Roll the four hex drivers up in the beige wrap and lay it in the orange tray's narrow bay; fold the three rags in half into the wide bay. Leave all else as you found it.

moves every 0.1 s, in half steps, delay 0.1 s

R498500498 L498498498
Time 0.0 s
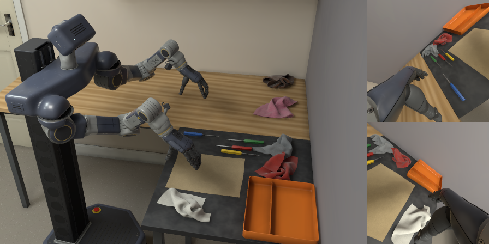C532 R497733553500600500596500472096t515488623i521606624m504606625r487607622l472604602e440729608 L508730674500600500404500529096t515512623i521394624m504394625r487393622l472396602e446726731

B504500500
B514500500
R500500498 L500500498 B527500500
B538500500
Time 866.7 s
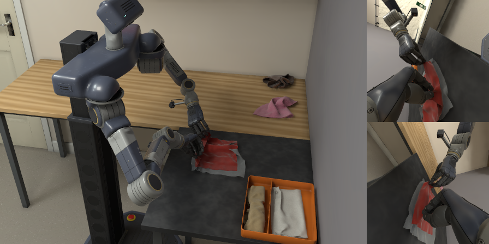C532 R510764604551586499525486596000t514540624i521547625m504550626r488547622l472549609e468721501 L518765640546586478520514597000t515462626i522448626m504448626r488453622l472451609e460685727

R514470497 L512472497500498500500e520472502
R514470497500500502500 L514472497e524472500
R514470497 L516472495500500502500e524476502
R516470495e510486499 L516472495500500502500e520478500
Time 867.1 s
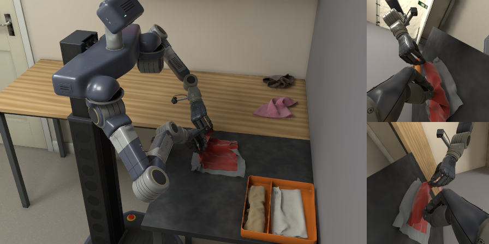C532 R513758603550586499525486596000t514540624i521547625m504550626r488547622l472549609e472716501 L521759639546586478519514597000t515462626i522448626m504448626r488453622l472451609e464679728

R518470495502500500500e520468496 L516472497e518478499
R518470495502500502500e527458494 L516472495500500500500e518480497
R518470495 L518472497502498502500e520480496
R520470496500500502500 L518472497e518480495
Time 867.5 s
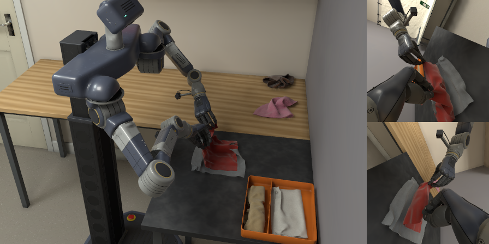C532 R518752602549587500525486596000t514540624i521547625m504550626r488547622l472549609e477709500 L525753638545587478519514597000t515462626i522448626m504448626r488453622l472451609e468674728

R520470496 L518472495500500502500e520478496
R520470496502500502500 L520472496500500502500e523480494
R522470496 L522472496500498502500e518482495
R527470494502500502500 L525470494500498502500
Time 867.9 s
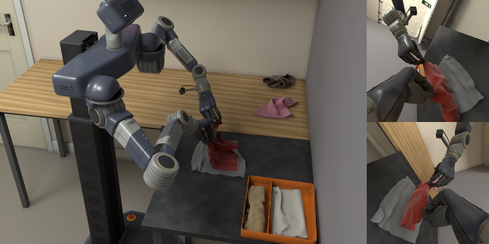C532 R522746602548588500525486596000t513540624i521547625m504550626r488547622l472549609e481701499 L529748638543588479518514597000t515462626i522448626m504448626r488453622l472451609e473669727

R527468494502500504500 L527470494500500502500
R527468494 L526470496502500502500
R527468494500500504500 L527470494502498504500
R529470492502500504500 L529470494500498504500
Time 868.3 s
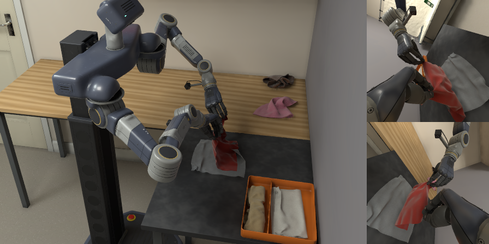C532 R529738601546589501525486596000t513540624i521547625m504550626r488547622l472549609e484693499 L536741637541589480517514598000t515462626i522448626m504448626r488453622l472451609e477665725

R529470492502500504500 L529472494500500504500
R531470492 L529472494502500504500e525498492
R531472494502500504500 L529474492
R531474494 L531476494500498504500e525504494
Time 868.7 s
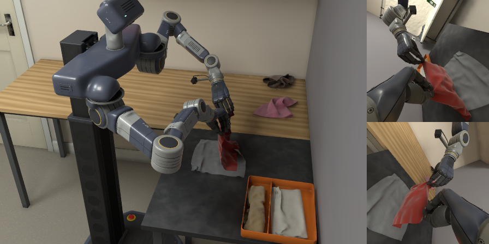C532 R536732599543590501526486596000t513540624i521547625m504550626r488547622l472549609e486684499 L543734636538590481516514598000t515462626i522448626m504448626r488453622l472451609e482662724

R531476492502500502500 L531478494e527508492
R529478492502500504500 L529480494502500504500e527506492
R529480494502500504500 L529480492502500504500
R531482494502500504500 L531480492e529508490
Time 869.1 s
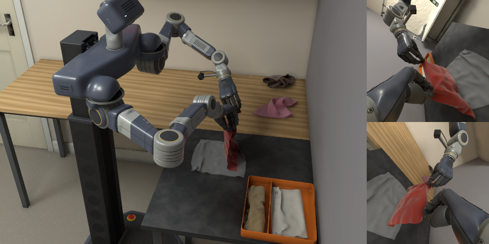C532 R543727598540592503526486595000t513540624i521547625m504550626r488547622l472549609e487680500 L550730635535592481515514598000t515462626i522448626m504448626r488453622l472451609e487663722

R531482492 L531482492500500504500e529516492
R531482492500502504500 L529484494e531514488
R531484492502500504500 L529486494502500504500
R531484492502500504500 L531486492502500504500
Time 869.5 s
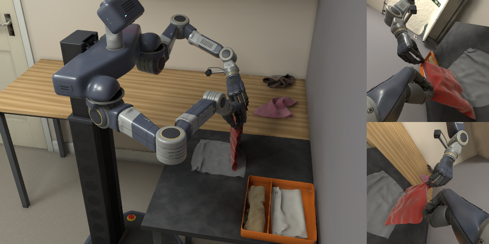C532 R550723597537593503527486595000t513540624i521547625m504550626r488547622l472549609e489679502 L557726633532593482515514598000t515462626i522448626m504448626r488453622l472451609e493665720

R531486490 L533484490502500504500
R533486492502500502500 L531486492502502504500
R533488492502500504500e513500515 L531488492500502504500
R533488492502500504500 L533488492500500504500e533522482
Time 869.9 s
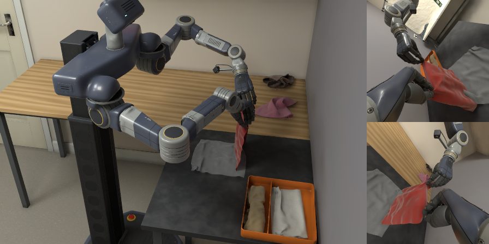C532 R558720596534594504527486595000t513540624i521547625m504550626r488547622l472549609e491680504 L564723632529594483515514598000t515462626i522448626m504448626r488453622l472451609e500665717

R535488493502500504500 L533488492502500504500e534514480
R533492492502502504500 L531492494
R516496495 L518496495500500502500
R502496498500500500500
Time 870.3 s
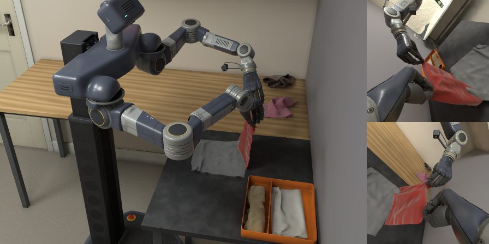C532 R565719594530595505528486595000t513540624i521547625m504550626r488547622l472549609e494680508 L572722631526595483515514598000t515462626i522448626m504448626r488453622l472451609e506668713

hold
hold
R498498498
hold
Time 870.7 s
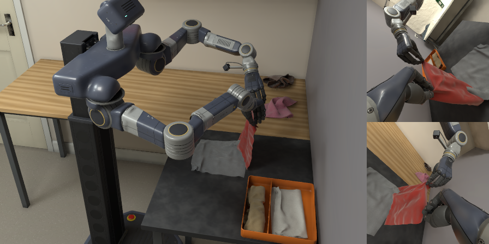C532 R566718594530595505528486595000t513540624i521547625m504550626r488547622l472549609e494680509 L573721631525595482515514598000t515462626i522448626m504448626r488453622l472451609e507668713

hold
hold
hold
hold
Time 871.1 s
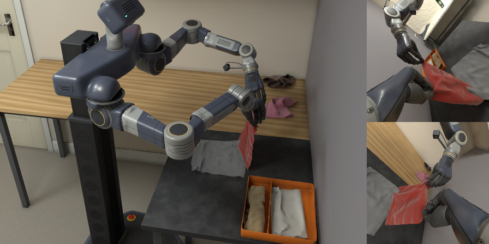C532 R566718594530595505528486595000t513540624i521547625m504550626r488547622l472549609e494680509 L573722631525595482514514598000t515462626i522448626m504448626r488453622l472451609e507668713

L496498498
hold
L496498498
hold
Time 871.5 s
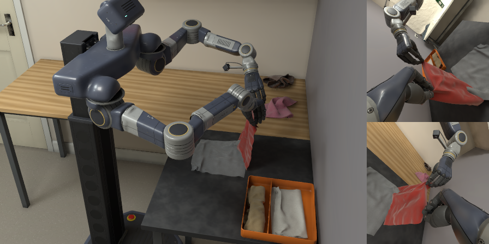C532 R566718594530595505528486595000t513540624i521547625m504550626r488547622l472549609e494680509 L573722631525595482515514598000t515462626i522448626m504448626r488453622l472451609e507668713

hold
hold
hold
hold
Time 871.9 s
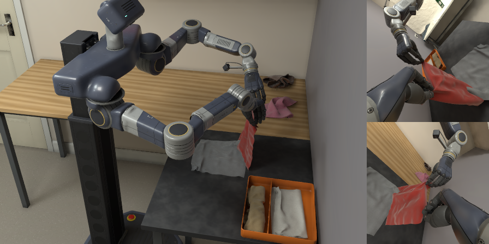C532 R566718594530595505528486595000t513540624i521547625m504550626r488547622l472549609e494680509 L573721630525595482514514598000t515462626i522448626m504448626r488453622l472451609e507668713

hold
hold
hold
hold
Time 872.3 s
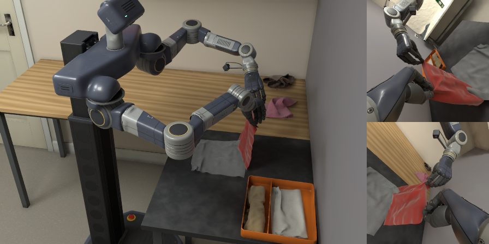C532 R566718594530595505528486595000t513540624i521547625m504550626r488547622l472549609e494680509 L573721630525595482514514598000t515462626i522448626m504448626r488453622l472451609e507668713

R492508499 L492506499500500498500
R486518501500500498500 L486514501
R484520501500500496500 L482516503500500498500
R482518501498500496500 L480516502500500496500
